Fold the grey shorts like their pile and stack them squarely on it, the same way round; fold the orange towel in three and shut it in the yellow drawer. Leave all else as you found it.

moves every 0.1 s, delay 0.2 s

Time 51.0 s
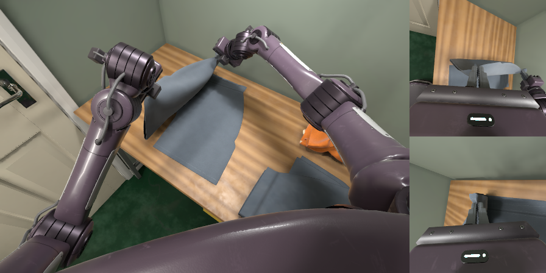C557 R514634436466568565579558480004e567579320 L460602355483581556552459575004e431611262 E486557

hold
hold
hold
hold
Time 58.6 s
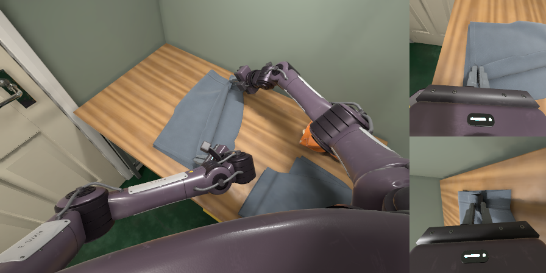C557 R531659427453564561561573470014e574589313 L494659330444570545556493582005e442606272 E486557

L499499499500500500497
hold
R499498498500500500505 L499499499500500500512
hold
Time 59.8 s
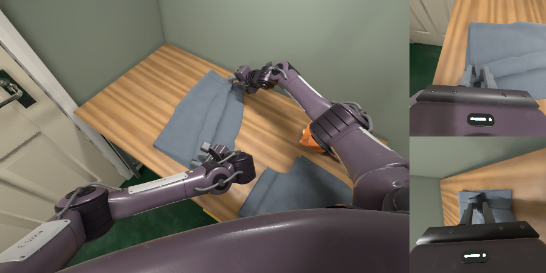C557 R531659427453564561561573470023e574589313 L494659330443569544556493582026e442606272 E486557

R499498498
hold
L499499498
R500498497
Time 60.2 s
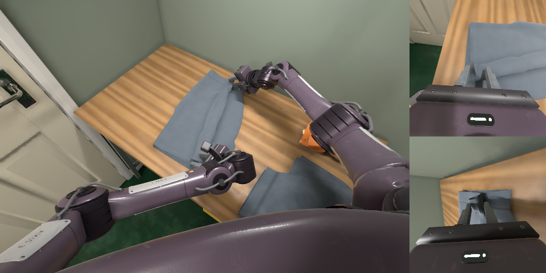C557 R531659427453564561561573470030e574589313 L494659330443569544556493583035e442606272 E486557

R500497496 L500499498
R502497495500500498500 L502498497500500499500
R504496494499500497503 L504497496500500498503
R506495492499500497500 L506496495499500497500
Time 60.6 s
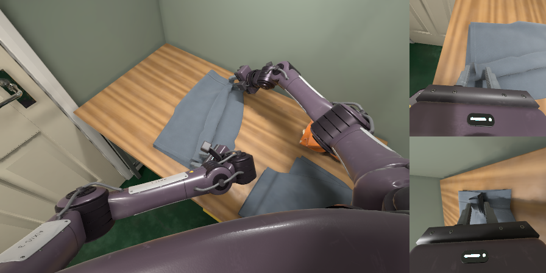C557 R531658426453564561561573470030e574589313 L494659329444570544556493583035e442606272 E486557

R507494490499500498500 L508496493499500497500
R509493488499500498500 L510495491499500498500
R510491487499500497500e516497495 L511493491499500498500
R511491486498500497500 L512492491499500497500
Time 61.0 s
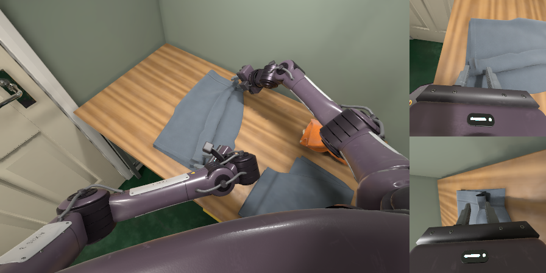C557 R534656424456567560564570469033e579590311 L498657327446572543556492583038e443607271 E486557

R512491486498500497500 L511492490499501497500
R511491486499500497500 L509493491499501498500
R510489487499500497505 L509492492499500497504
R510490486497498494500 L508491493499500494500
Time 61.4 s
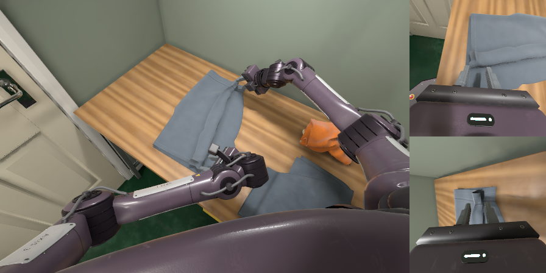C557 R540653418459570558568566467033e588589307 L503654324450575543556491582038e445608270 E486557

R510489486496497492508 L508490494498501491506
R510488485496496491500 L507488495497502490500
R510486484496496490509 L507487494498502489500
R510485484496496490500 L508485494498502489500
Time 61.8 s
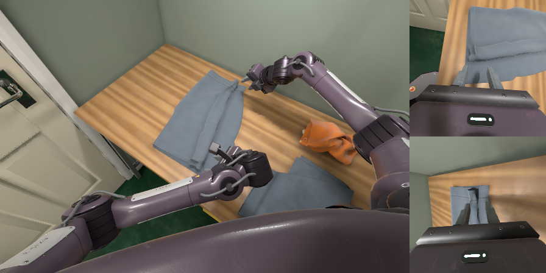C557 R545649413465577554575558467041e594587304 L507650321458581541556488582044e445609268 E486557

R510484483496496490503 L508484494497502490504
R510483482496496490500 L507483495497502490500
R510482482496496491504 L507481495498502490500
R510482481496496491500 L507479495498501490500
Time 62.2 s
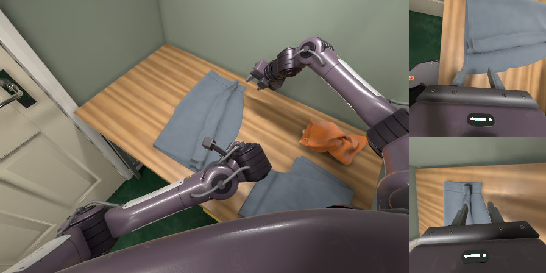C557 R550642406474584547584544469047e598582304 L511644319474588538556482581048e443612264 E486557

R509482482496497491500 L506480495498501490500
R505488489497498494500 L503488497499501494500
R501495496 L500496498500501498503
R500500499500500500500 L499499499500500500500
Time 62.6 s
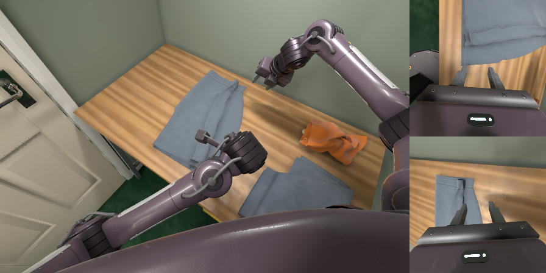C557 R554635399483589542591530471051e601578305 L514636318488592536554476580048e444615259 E486557

hold
hold
L499500498500500500503
L499500499500500500503
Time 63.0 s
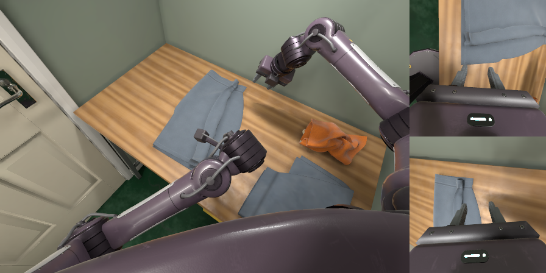C557 R554635399484590541591530472051e601577305 L514635318488593536554476580048e445616258 E486557

L499499499500500500503
L500499499500500500503
hold
hold
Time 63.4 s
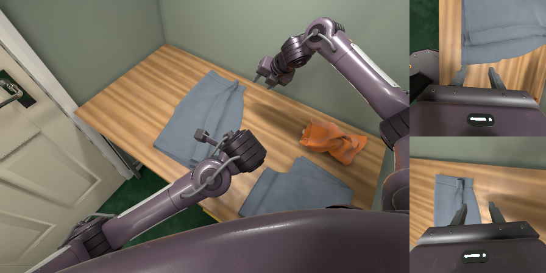C557 R554635399484590541591530472051e601577305 L514635318488593536555476580051e445616258 E486557

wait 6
R498499499
hold
hold
hold
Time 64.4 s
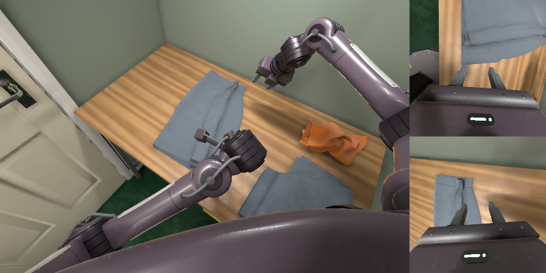C557 R554635399484590541591530472051e601577305 L514635318488593536555476580051e445616258 E486557

B501502497
B505509487
B512519474
B518529461
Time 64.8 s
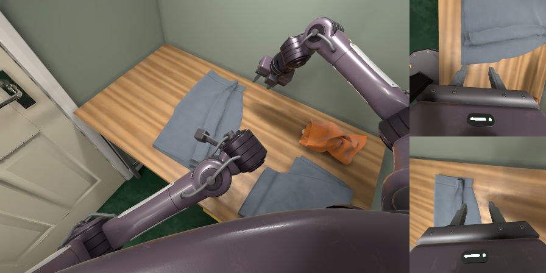C557 R554635399484590541591530472051e600577305 L514635318488593536555476580051e445616258 E486557

B523537450
B528543440
L500499499 B531548433
B533551429
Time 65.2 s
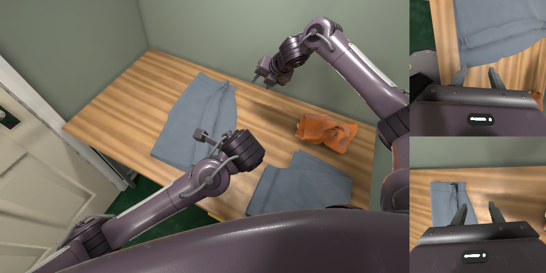C557 R553635399484590541591530472051e601578307 L513635318488593536554476580051e446616256 E486557

B534551428
B534550429
B532548433
B528543439
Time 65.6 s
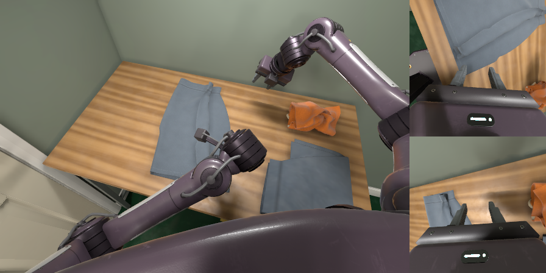C557 R554635399484590541591530472051e602577307 L514635318488593536554476580051e448616256 E486557

B524537448
B519529459
B513521471
B506511485
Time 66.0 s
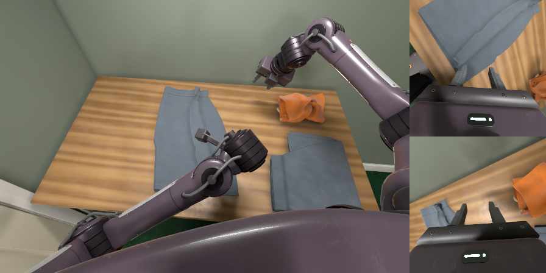C557 R555635399484590541591530472051e602577305 L515635318488593536554476580051e446615258 E486557

hold
hold
hold
hold
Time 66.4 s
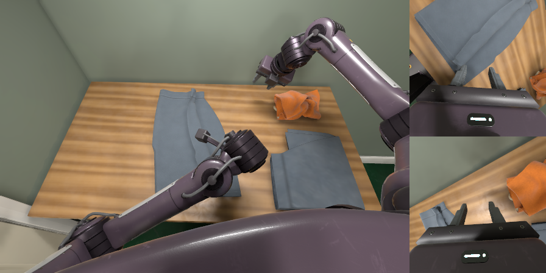C557 R555635398484590541591530472051e602577304 L515635317488593536555476580051e446615258 E486557

hold
hold
hold
hold
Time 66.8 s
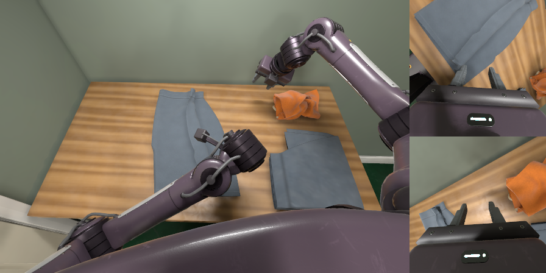C557 R554635399484590541591530472051e601577305 L514635318488593536554476580051e445616258 E486557

hold
hold
R499499497500495498503 L485499508502501499500
R498499495500491496505 L471499516503502499500
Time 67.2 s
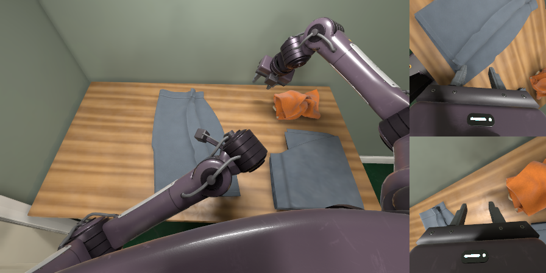C557 R554635399484590541591530472051e601577305 L514635318488593536555476580051e445616258 E486557

R497499495501489495500 L467499518503503499500
R497499494501489495508 L468500518503503498500
R499499494501489495500 L469500518504503498500
R499499494500489495503 L471499517504503499500
